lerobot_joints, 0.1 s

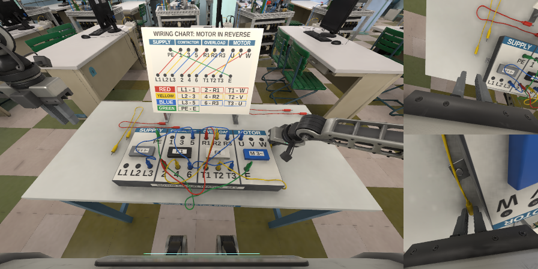R joints 73 65 -102 106 -127 48 69, 468 -306 20, 41 4 -91, 18 98 12, 13. L joints 65 72 -52 101 -94 106 -155, 410 399 215, -1 0 -100, 0 -100 0, 21. Torso joints 426. Base. Head 0 50. Camera 117 0 495, 64 0 -77, 0 -100 0
{"right_j1.pos": 72.9, "right_j2.pos": 65.3, "right_j3.pos": -102.3, "right_j4.pos": 106.1, "right_j5.pos": -126.5, "right_j6.pos": 48.3, "right_j7.pos": 68.5, "right_grip.pos": 12, "left_j1.pos": 65.3, "left_j2.pos": 72.1, "left_j3.pos": -51.6, "left_j4.pos": 100.7, "left_j5.pos": -94.5, "left_j6.pos": 106.1, "left_j7.pos": -154.5, "left_grip.pos": 19, "t1.pos": 426.4, "forward.pos": 0.0, "left.pos": 0.0, "turn_left.pos": 0.0, "pan.pos": 0.0, "tilt.pos": 50.0}

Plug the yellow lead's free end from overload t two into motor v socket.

{"right_j1.pos": 73.0, "right_j2.pos": 65.8, "right_j3.pos": -102.2, "right_j4.pos": 106.7, "right_j5.pos": -126.8, "right_j6.pos": 48.1, "right_j7.pos": 68.2, "right_grip.pos": 10, "left_j1.pos": 65.3, "left_j2.pos": 72.1, "left_j3.pos": -51.6, "left_j4.pos": 100.7, "left_j5.pos": -94.4, "left_j6.pos": 106.1, "left_j7.pos": -154.5, "left_grip.pos": 19, "t1.pos": 426.4, "forward.pos": 0.0, "left.pos": 0.0, "turn_left.pos": 0.0, "pan.pos": -0.1, "tilt.pos": 50.0}
